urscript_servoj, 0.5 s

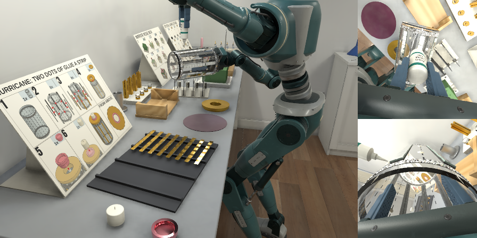R joints 13 14 -59 129 3 -33 71, 331 140 186, 50 87 -1, 49 -29 -82, 82. L joints 129 49 -96 110 -58 103 -56, 364 197 345, -1 1 -100, 87 -50 -1, 29. Torso joints 367. Base. Camera -286 1220 459, 51 -77 -40, -83 -55 0
servoj([0.2220, 0.2417, -1.0291, 2.2430, 0.0552, -0.5794, 1.2322]) # right
rq_move(65) # right
servoj([2.2485, 0.8494, -1.6785, 1.9267, -1.0047, 1.7994, -0.9768]) # left
rq_move(187) # left
set_torso([0.367])
set_base([0.000, 0.000, 0.0000])

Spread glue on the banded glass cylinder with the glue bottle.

servoj([0.1365, 0.1935, -0.9631, 2.2449, 0.1548, -0.5733, 1.3553]) # right
rq_move(0) # right
servoj([2.2281, 0.8603, -1.6845, 1.9582, -1.0245, 1.7753, -0.9659]) # left
rq_move(194) # left
set_base([0.000, 0.000, -0.0002])
